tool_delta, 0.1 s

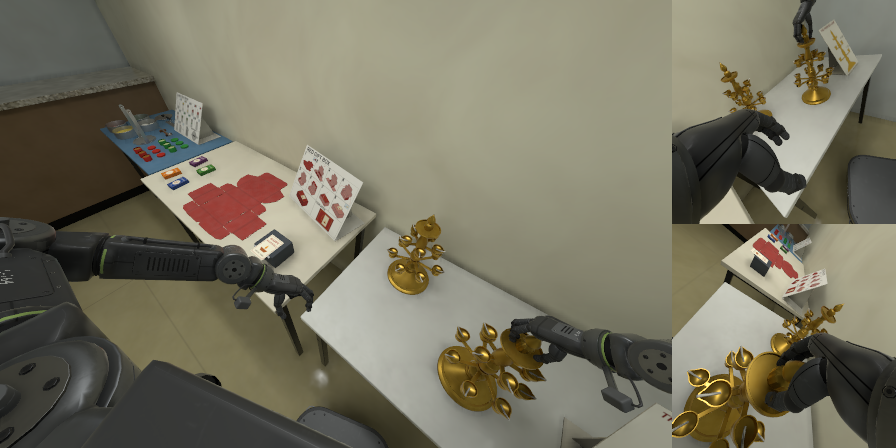R 420 542 150, 2 100 -2, -50 3 87, 34, tips 13 16 105, 20 63 106, 5 63 105, -8 34 55, -17 33 50. L -102 559 239, 13 94 -32, -93 0 -37, 50, tips 13 -8 105, 20 -70 105, 5 -71 105, -8 -34 55, -18 -33 50. Base. Camera 1582, 0 72 70, 100 0 0

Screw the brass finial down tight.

R500503497497499435500t500500500i500500500m500500500r500500500l500500500 L500500500500500500501t500500500i500500500m500500500l500500500 B500500500
